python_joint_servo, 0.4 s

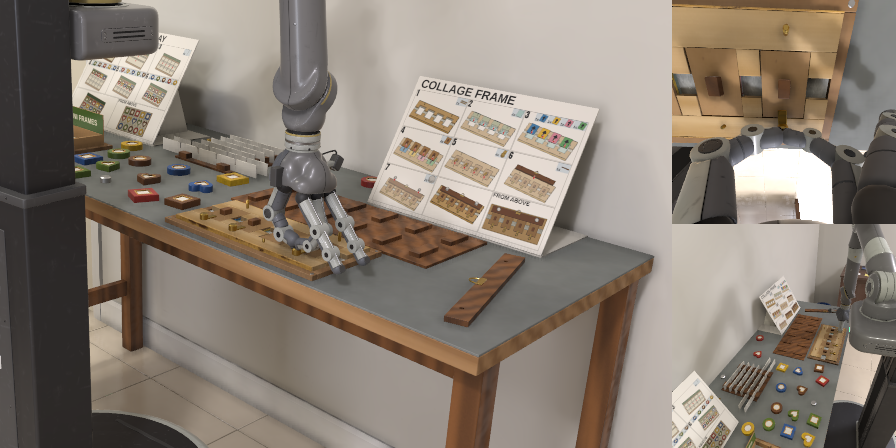R joints 74 56 -2 119 14 6 6, 170 -404 31, 0 0 -100, -13 -99 0, 0, tips 0 -12 156, 30 122 160, 0 7 158, -30 122 160. Torso joints 924. Base. Camera -941 -1239 539, 78 54 -32, 58 -81 6
arm.servo_j([1.283, 0.972, -0.026, 2.074, 0.244, 0.113, 0.104])
arm.gripper.move(0.000)
arm.move_thumb(0.000, -0.012, 0.156)
arm.move_index(0.030, 0.122, 0.160)
arm.move_middle(0.000, 0.007, 0.158)
arm.move_ring(-0.030, 0.122, 0.160)
torso.move(0.924)
base.move(0.000, 0.000, 0.000)

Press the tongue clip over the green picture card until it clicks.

arm.servo_j([1.290, 1.021, -0.021, 2.045, 0.248, 0.093, 0.107])
arm.move_thumb(0.000, -0.007, 0.155)
arm.move_index(0.030, 0.111, 0.168)
arm.move_middle(0.000, 0.000, 0.156)
arm.move_ring(-0.030, 0.110, 0.169)
torso.move(0.922)
